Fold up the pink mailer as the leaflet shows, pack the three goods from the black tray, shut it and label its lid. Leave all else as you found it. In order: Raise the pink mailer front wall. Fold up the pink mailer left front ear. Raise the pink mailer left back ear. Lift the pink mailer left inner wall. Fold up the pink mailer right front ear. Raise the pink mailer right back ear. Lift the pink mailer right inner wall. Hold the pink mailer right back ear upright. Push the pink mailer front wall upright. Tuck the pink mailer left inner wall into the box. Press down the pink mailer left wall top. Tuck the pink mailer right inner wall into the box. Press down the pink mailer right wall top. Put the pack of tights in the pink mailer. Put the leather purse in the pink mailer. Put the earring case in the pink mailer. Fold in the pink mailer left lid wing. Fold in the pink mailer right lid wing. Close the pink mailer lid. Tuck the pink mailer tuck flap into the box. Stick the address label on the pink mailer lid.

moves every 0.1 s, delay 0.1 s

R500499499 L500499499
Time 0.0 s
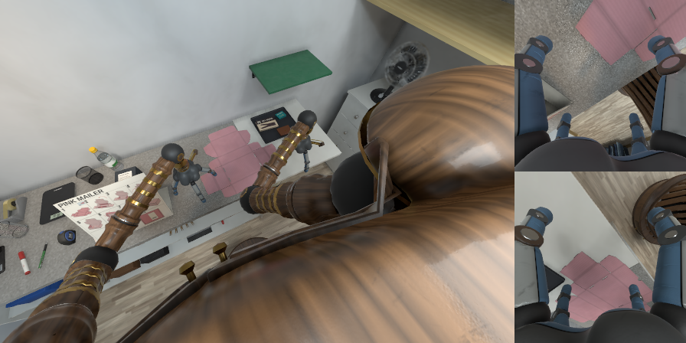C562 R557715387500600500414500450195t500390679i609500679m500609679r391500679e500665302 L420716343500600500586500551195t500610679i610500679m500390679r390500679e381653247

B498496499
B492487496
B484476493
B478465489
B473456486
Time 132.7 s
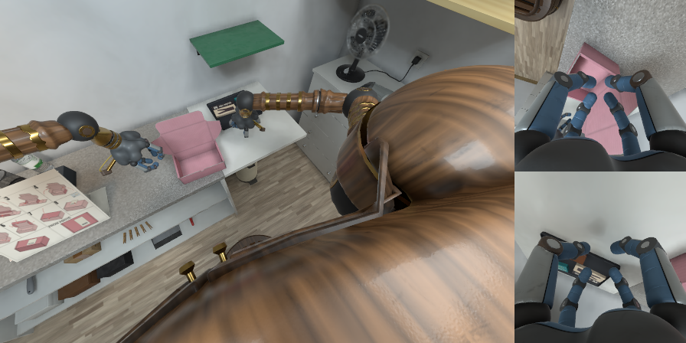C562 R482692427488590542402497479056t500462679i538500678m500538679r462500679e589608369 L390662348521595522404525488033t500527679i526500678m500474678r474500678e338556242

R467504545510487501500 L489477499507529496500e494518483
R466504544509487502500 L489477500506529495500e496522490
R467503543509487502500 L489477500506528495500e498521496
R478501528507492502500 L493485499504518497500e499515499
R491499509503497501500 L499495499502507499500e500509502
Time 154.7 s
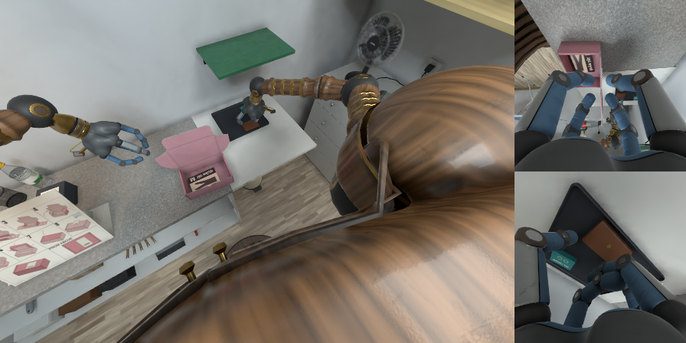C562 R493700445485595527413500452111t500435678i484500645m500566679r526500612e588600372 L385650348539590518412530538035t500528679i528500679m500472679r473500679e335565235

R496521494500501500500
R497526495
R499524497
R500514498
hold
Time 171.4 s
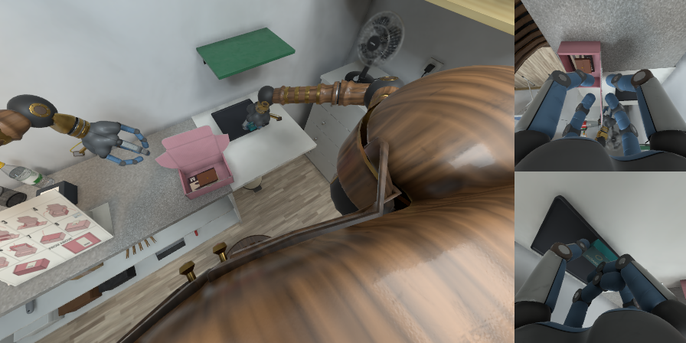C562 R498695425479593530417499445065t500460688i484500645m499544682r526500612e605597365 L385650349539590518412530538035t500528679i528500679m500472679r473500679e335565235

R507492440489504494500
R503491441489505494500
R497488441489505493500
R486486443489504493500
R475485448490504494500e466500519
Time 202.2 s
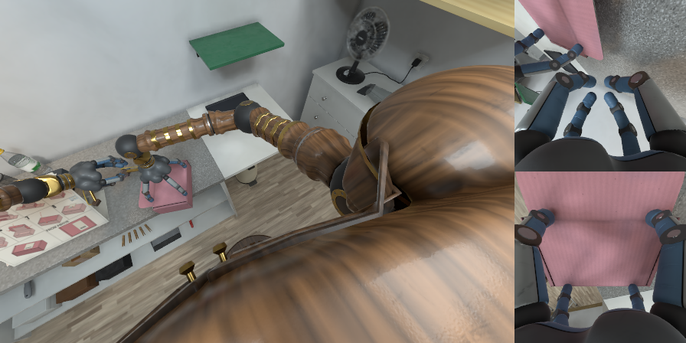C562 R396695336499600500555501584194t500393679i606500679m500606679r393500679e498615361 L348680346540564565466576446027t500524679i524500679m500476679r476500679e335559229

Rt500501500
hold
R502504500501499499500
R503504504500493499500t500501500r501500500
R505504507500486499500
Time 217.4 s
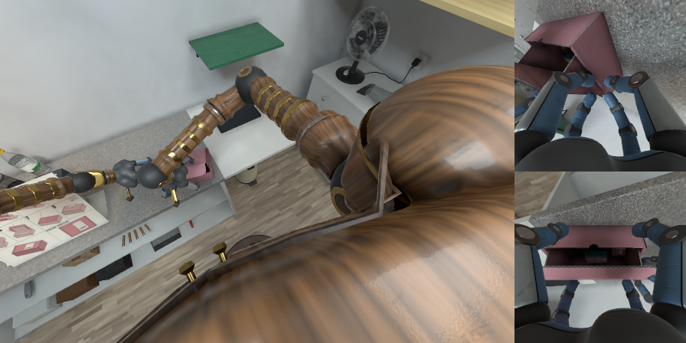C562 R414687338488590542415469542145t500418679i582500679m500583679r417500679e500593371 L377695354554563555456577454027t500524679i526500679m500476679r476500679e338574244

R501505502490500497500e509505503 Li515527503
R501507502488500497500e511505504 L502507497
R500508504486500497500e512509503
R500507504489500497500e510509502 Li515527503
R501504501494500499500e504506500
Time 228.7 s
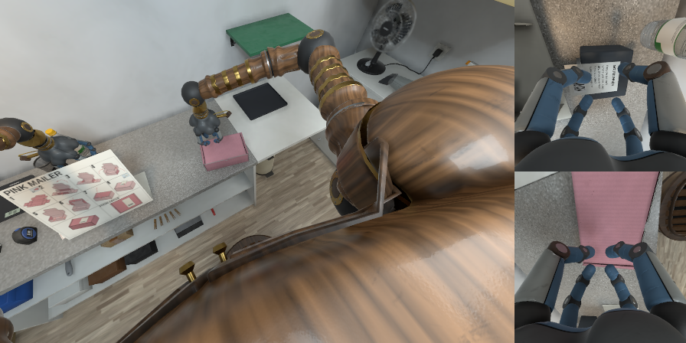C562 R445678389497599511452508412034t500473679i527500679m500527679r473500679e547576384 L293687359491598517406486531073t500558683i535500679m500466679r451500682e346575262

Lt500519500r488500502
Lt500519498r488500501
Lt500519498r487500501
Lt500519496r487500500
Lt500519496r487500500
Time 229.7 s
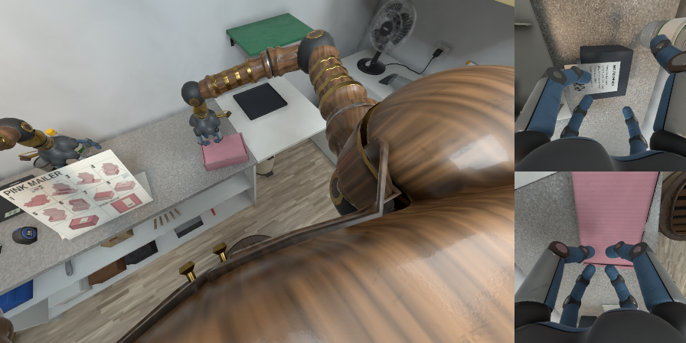C562 R445678389497599511452508412034t500473679i527500679m500527679r473500679e547576384 L293687359491598517406486531127t500613675i535500679m500466679r413500683e346575262

Lt500505498r487500497
Lt500505499r487500497
Lt500505498r488500496
Lt500505499r488500496
L507503491t500506498r488500495
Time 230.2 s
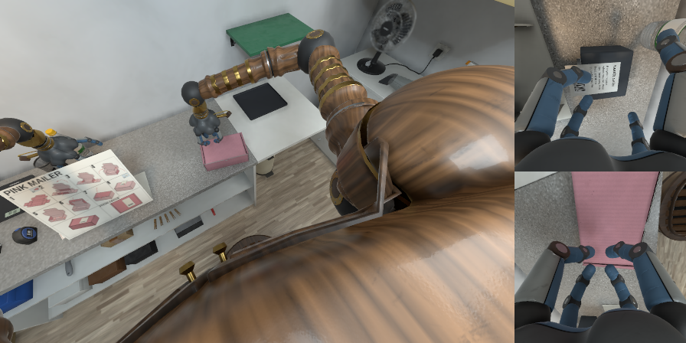C562 R445678389497599511452508412034t500473679i527500679m500527679r473500679e547576384 L292686359491598517406486531136t500621673i535500679m500466679r393500678e346575262

L516511475t500505498r488500495
L518515469t500507496r490500495
L514513477t500507496r493500497
R501499499 L508510488500501499500r495500498
L504509495r496500499
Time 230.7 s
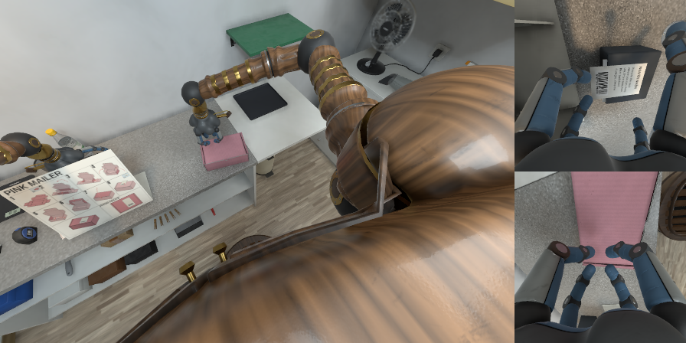C562 R445677389497599511452508413034t500473679i527500679m500527679r473500679e547576385 L298693349491598517406486531146t500632668i535500679m500466679r378500672e341571253

L502509499
L501508502
L500507503
L499506504
L500504503
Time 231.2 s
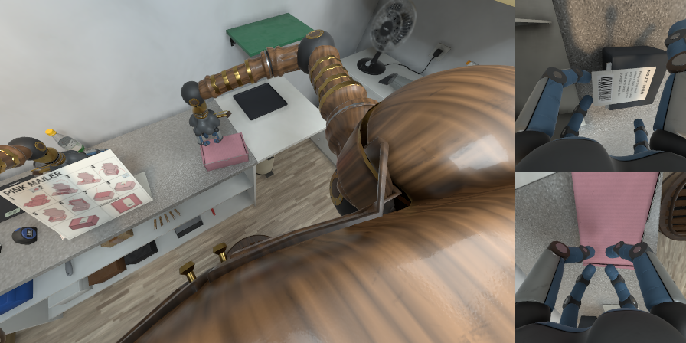C562 R444678389497599511452508412034t500473679i527500679m500527679r473500679e547576384 L298699349492598517406487532147t500633667i535500679m500466679r375500671e342577254

hold
hold
hold
L501496500
L500493501
L500490502
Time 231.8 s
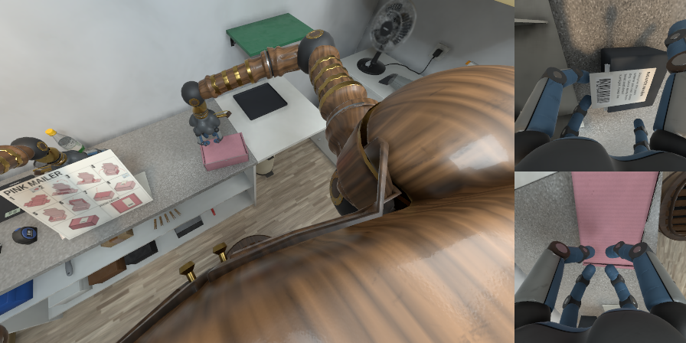C562 R444678389497599511452508412034t500473679i527500679m500527679r473500679e547576384 L298699349492598517406487532147t500633667i535500679m500466679r375500671e342577254

L501489501
L501489501
L500488501
L499488502
L499489502
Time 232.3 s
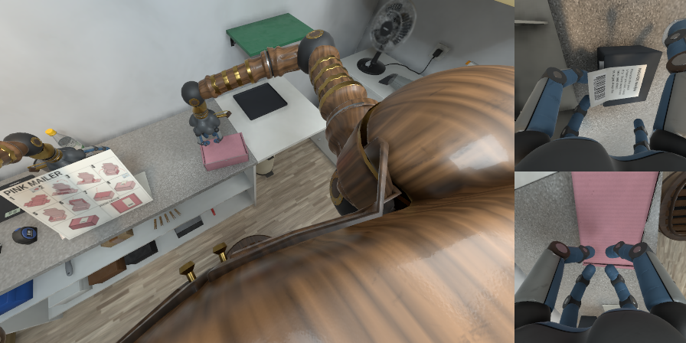C562 R444678389497599511452508412034t500473679i527500679m500527679r473500679e547576384 L297694351492598517406487532147t500633667i535500679m500466679r375500671e342574254

L500490503
L500491503
L501494502
hold
hold
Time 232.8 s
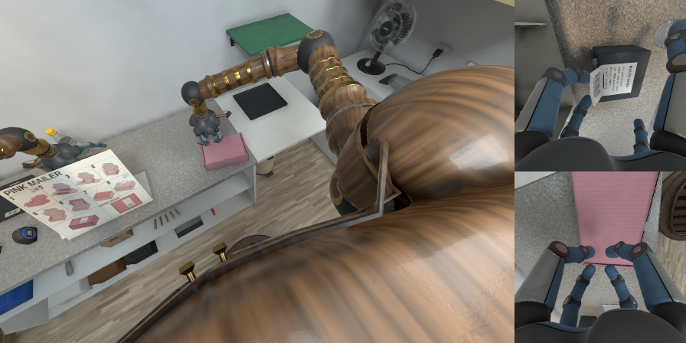C562 R444678389497599511452508412034t500473679i527500679m500527679r473500679e547576384 L296690352492598517406487532147t500633667i535500679m500466679r375500671e342573255

hold
Lt500482510i495500501m500505501r512500506
Lt500480511
Lt500480510i495500501m500505501r512500506
Lt500479508i494500500m500505500r512500505
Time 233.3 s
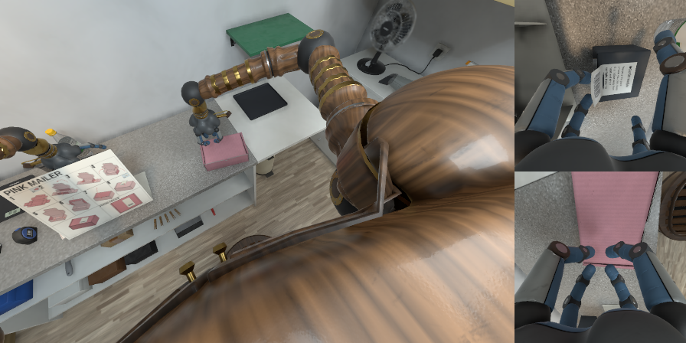C562 R444678389497599511452508412034t500473679i527500679m500527679r473500679e547576384 L296690352492598517406487532127t500616677i532500680m500469680r385500676e343573255

Lt500478507i493500500m500506500r512500505
Lt500478506i493500499m500507499r512500504
Lt500477504r513500504
Lt500477502r513500503
Lt500477501i498500499r513500503
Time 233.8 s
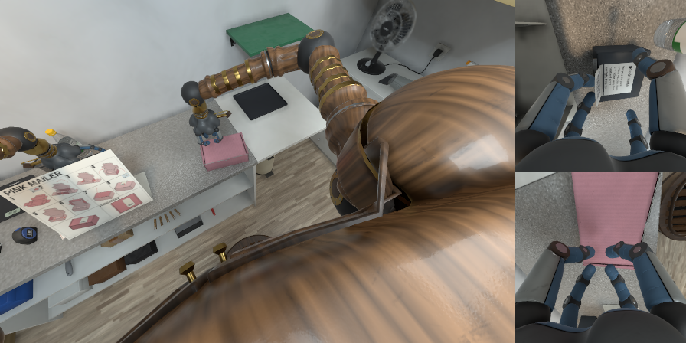C562 R444678389497599511452508412034t500473679i527500679m500527679r473500679e547576384 L296690352492598517406487532084t500581687i524500680m500477679r402500683e342573255

Lt500477499i499500499r513500502
Lt500477498r513500502
Lt500478497r513500502
Lt500471493i497500500m500503500r483500495
Lt500475493i495500500m500505500r479500493
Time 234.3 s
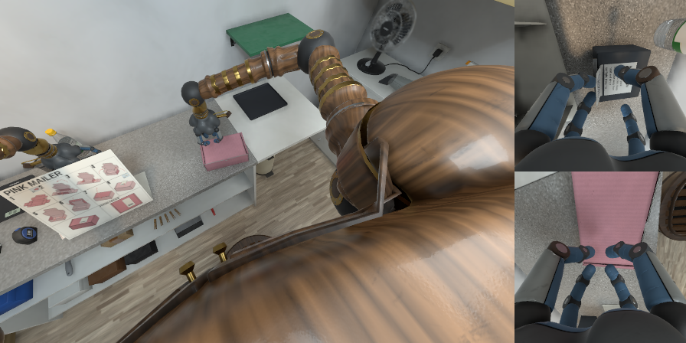C562 R444678389497599511452508412034t500473679i527500679m500527679r473500679e547576384 L296690352492598517406487532046t500544685i522500679m500478679r421500686e342573255

Lt500482495m500505500r481500493
Lt500491498i495500500m500506500r494500496
Lt500494500i495500500m500506500r501500499
Lt500495500i495500500m500506500r504500500
Lt500495500i494500500m500506499r505500500
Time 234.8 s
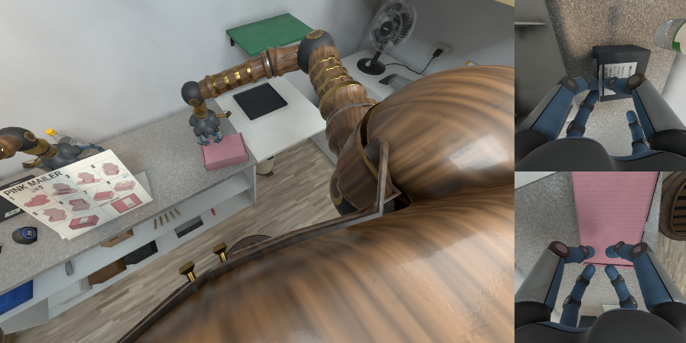C562 R444678389497599511452508412034t500473679i527500679m500527679r473500679e547576384 L296690352492598517406487532014t500519679i515500679m500485679r402500679e342573255

Lt500495500i494500500m500506500r505500500
Lt500495500i494500499m500506499r505500500
Lt500495500i493499499m500506499r505500500
Lt500500499r505500500
Li497499498m501503498r505500500
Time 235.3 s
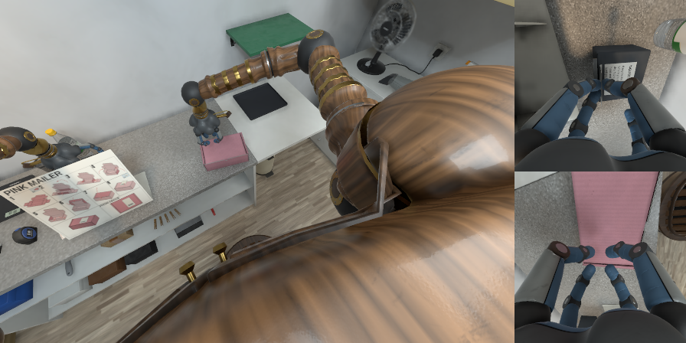C562 R444678389497599511452508412034t500473679i527500679m500527679r473500679e547576384 L296690352492598517406487532005t500514680i511501681m499489681r410500679e342573255

L502499500r505500500
Lr505500500
Lr505500500
Lr505500500
Lr505500500
Lr505500500
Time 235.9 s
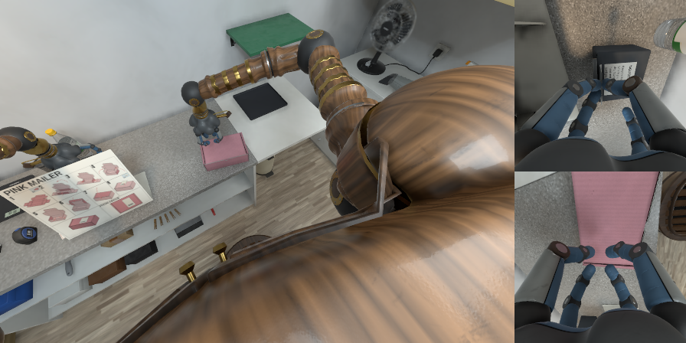C562 R444678389497599511452508412034t500473679i527500679m500527679r473500679e547576384 L296690352492598517406487532006t500516679i511501680m499490680r418500679e343573255

Lr505500500
Lr505500500
Lr505500500
Lr505500500
Lr505500500
Lr505500500
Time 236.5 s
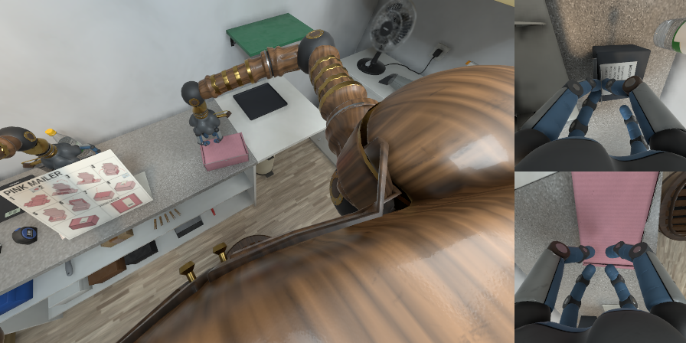C562 R444678389497599511452508412034t500473679i527500679m500527679r473500679e547576384 L296690352492598517406487532006t500516679i511501680m499490680r429500679e343573255

Lr505500500
Lr505500500
Lr505500500
Lr505500500
Lr505500500
Lr505500500
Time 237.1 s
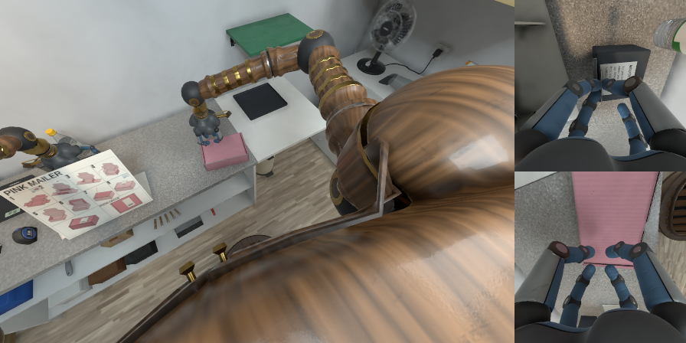C562 R444678389497599511452508412034t500473679i527500679m500527679r473500679e547576384 L296690352492598517406487532006t500516679i511501680m499490680r435500679e343573255

Lr505500500
Lr505500500
Lr505500500
Lr505500500
Lr505500500
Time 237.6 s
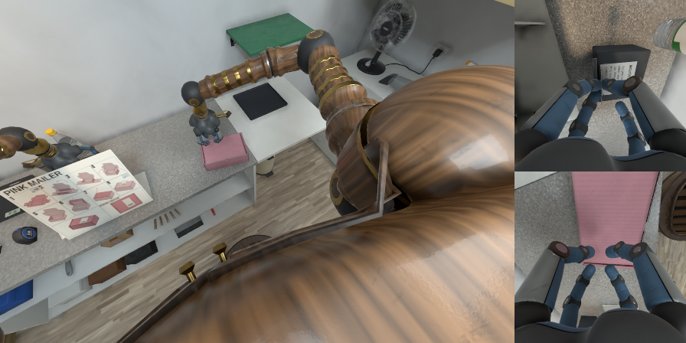C562 R444678389497599511452508412034t500473679i527500679m500527679r473500679e547576384 L296690352492598517406487532006t500516679i511501680m499490680r442500679e343573255

Lr505500500
Lr505500500
Lr505500500
Lr505500500
Lr505500500
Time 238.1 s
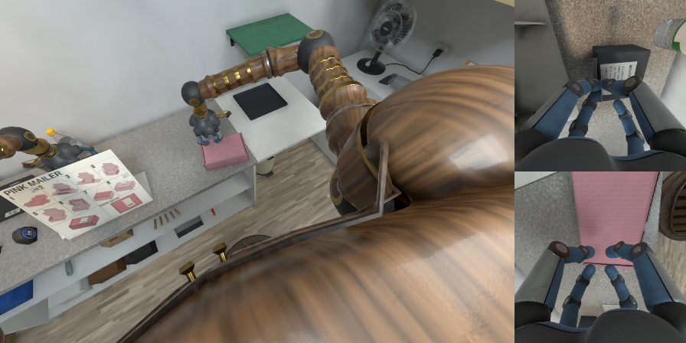C562 R444678389497599511452508412034t500473679i527500679m500527679r473500679e547576384 L296690352492598517406487532006t500516679i511501680m499490680r449500679e343573255

Lr505500500
Lr505500500
Lr505500500
Lr505500500
Lr505500500
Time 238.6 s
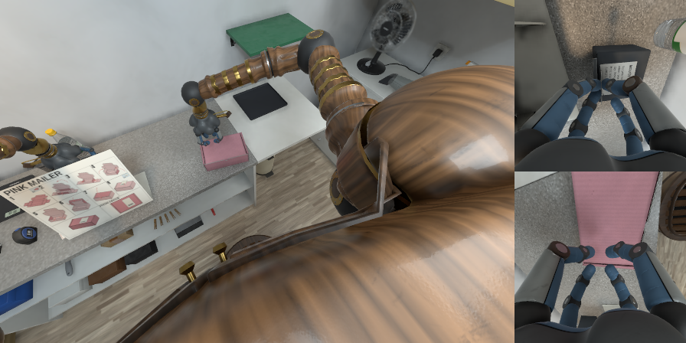C562 R444678389497599511452508412034t500473679i527500679m500527679r473500679e547576384 L296690352492598517406487532006t500516679i511501680m499490680r457500679e343573255

Lr505500500
Lr505500500
Lr505500500
Lr505500500
Lr505500500
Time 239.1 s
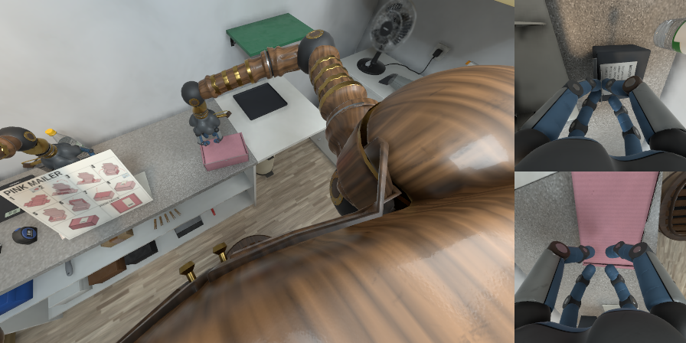C562 R444678389497599511452508412034t500473679i527500679m500527679r473500679e547576384 L296690352492598517406487532006t500516679i511501680m499490680r464500679e343573255

Lr505500500
Lr505500500
Lr505500500
Lr505500500
Lr505500500
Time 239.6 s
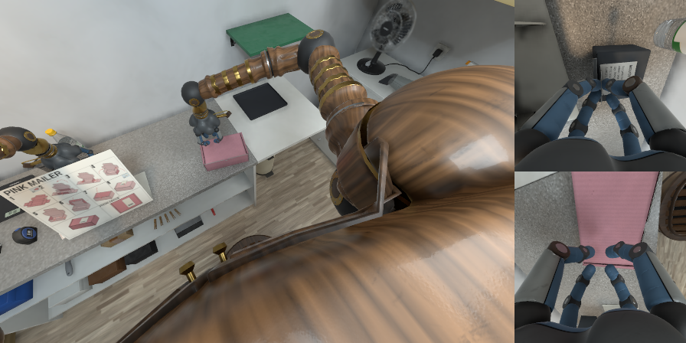C562 R444678389497599511452508412034t500473679i527500679m500527679r473500679e547576384 L296690352492598517406487532006t500516679i511501680m499490680r471500679e343573255

R504499501 Lr506500500
R516499508 L501493500r506500500
R530499516 L501488501r506500500
R537499520e531499499 L500482503r506500500
R538499519e530497498 L499478506r506500500
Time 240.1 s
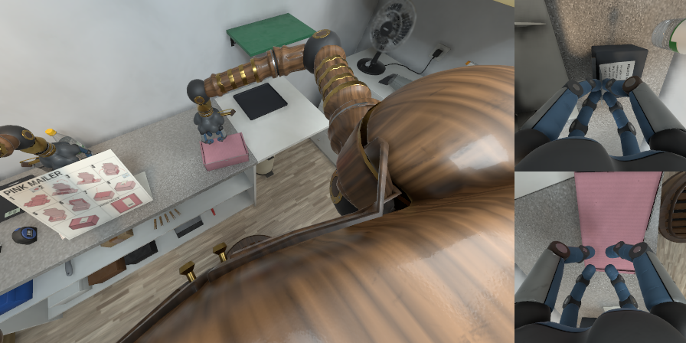C562 R453677394497599512452509413034t500473679i527500679m500527679r473500679e558576384 L296687353492598517406487532006t500516679i511501680m499490680r480500679e343570255

R536499519e529497497 L497474509r506500499
R536500519e526497497 L495472512r507500499
R536501519e526499496 L494469514r504500499
R535499520e526499495 L497465516t500493496i487499493m501513493r511500494
R535498520e526498494 L511461519t500486492i477499485m500523485r519499487
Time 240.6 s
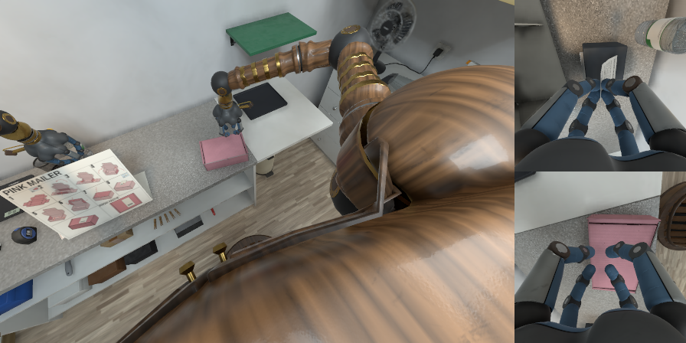C562 R470677403496599511452508412034t500473679i527500679m500527679r473500679e571573382 L293673359492598517406487532006t500515679i511501680m500490680r486501680e344566259

R536500519e523500494 L529463522t500486492i476499485m501523485r519499487
R536499519e524498493 L545473525t500488493r517498489
R534499517e519500494 L555488525
R521499510e509501497 L559497525
R507500503e500502500 L558501523500500500500
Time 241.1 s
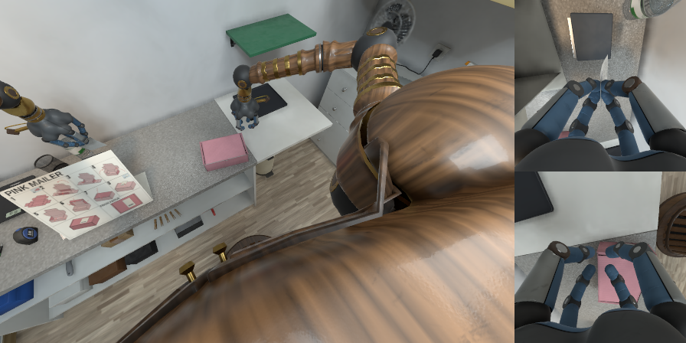C562 R489678414496599511452508412034t500473679i527500679m500527679r473500679e586572378 L310659371492598517406486532001t500513677i509501679m499491679r488501678e347554265

Re494502502 L557501522
L558502519501500500500
L560500516502501501500
L562501512503501501500i477499485m502523485r516497490
L562502509504502501500e512494514
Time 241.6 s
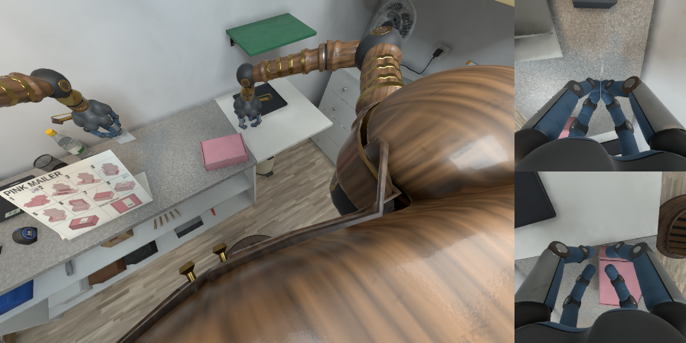C562 R491678415497599511452508412034t500473679i527500679m500527679r473500679e588572377 L342660383490598518406485532001t500513677i509501679m499491679r488501678e355547274

L563503505506502501500e508498510
L563504501507502502500e505502507
L562505498507503502500e504505507
L562505496508503502500t500489494r515496491e508503511
L562505496508502502500e506511511
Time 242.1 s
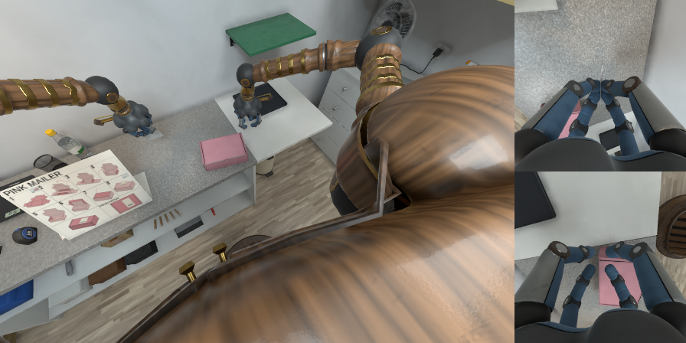C562 R490678415496599511452508412034t500473679i527500679m500527679r473500679e587572378 L376662387487595529408477533001t500513677i509501679m499491679r488501678e359542279

L563505496508502502500e507517514
L562505496508503503500
L563505496508503503500i477500484m502523484
L562506496508503503500
L562506497508503503500i476500484e522518526
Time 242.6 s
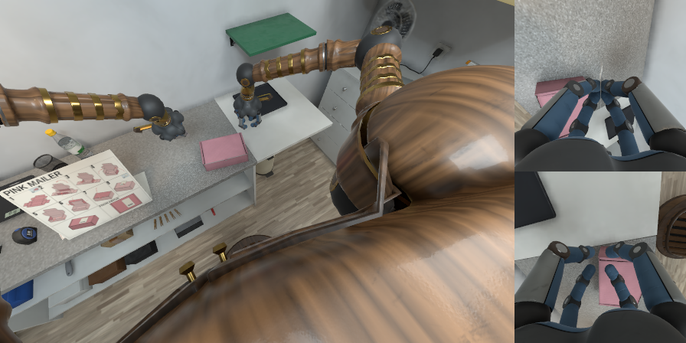C562 R490677415496599511452508412034t500473679i527500679m500527679r473500679e587572378 L411665386484588544412467533001t500513678i509501679m499491679r488501678e365546287

L562506498508502503500e529519530
L561506499509502503500e533522531
L562506501509503503500t500488493i475500483m502525483r516495490e537523531
L562506503508503503500t500489493i476500484m502523484r514495491e540523530
L557506503507503503500i475500483m502525483r516495490e541523527
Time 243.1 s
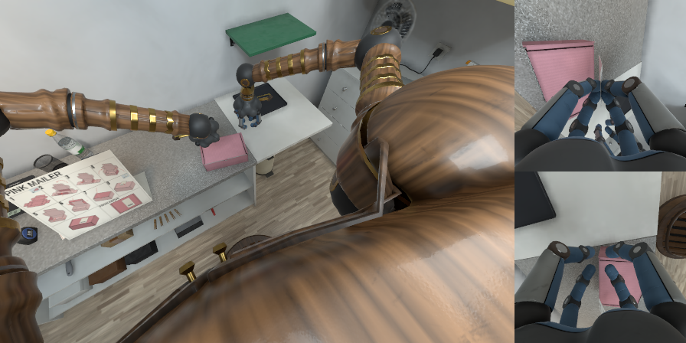C562 R490678415496599511452508412034t500473679i527500679m500527679r473500679e587572378 L449668387481578560416456532001t500513678i509501679m499491679r488501678e386559306

L535503501505502501500t500490494i476500484m502524484r514495491e527515516
hold
L498499498t500488493i473500482m502526482r517495490
L497499498t500490494i476500484m503524484r514495492
L499500498500500500500
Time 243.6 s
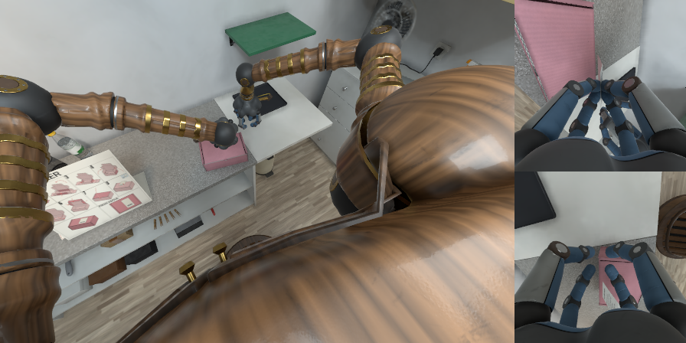C562 R490677415496599511452508412034t500473679i527500679m500527679r473500679e586572378 L461669388481574564417453531001t500513677i509501679m499492679r488501678e392562310

hold
R500499499
hold
R498498498
hold
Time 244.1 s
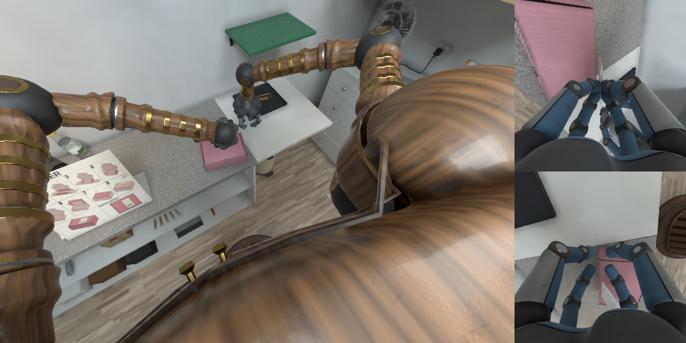C562 R490677415496599511452508412034t500473679i527500679m500527679r473500679e586572378 L461669388481574564417453531001t500513677i509501679m499491679r488501678e392562310

hold
R500499498 Li475501483r513494492
L500506497e497515499
Re496502501 L499518495e493534497
L498524493t501489493i474501481m503526482r514494491e492538495
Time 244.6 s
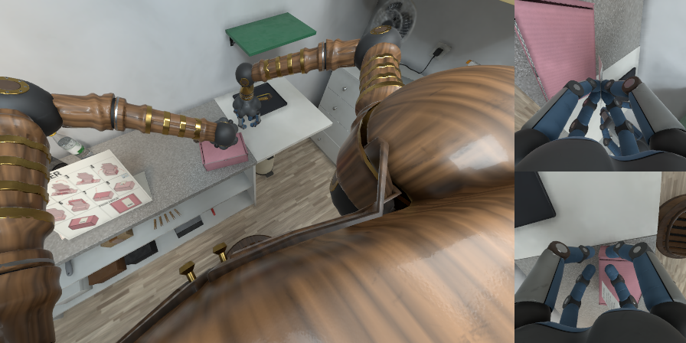C562 R489677415496599511452508412034t500473679i527500679m500527679r473500679e586572378 L461672388481575564417453531001t500513677i509502679m499492679r488501678e390569309

L499518490e493535494
R491500496 L502514488t501490494i475501483m503524483r513493493e496529495
R476503492 L504515486e500523497
R465505490 L503518487501500500500r512493493e503518499
R461506490 L501520490
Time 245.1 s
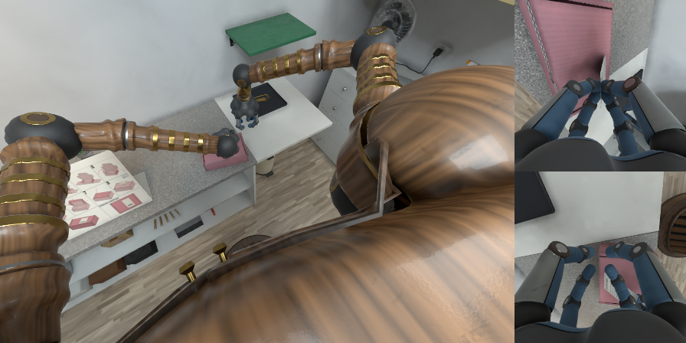C562 R485678414496599511452508413034t500473679i527500679m500527679r473500679e582573379 L462682383481575564417453531001t500513677i509502679m499492679r488501678e388581307

R461506490501501500500 L501518493
R462506489e465510506 L501513495
R472504491e473506504 L501507496
R487500495e486503502 L500502497
L500500498
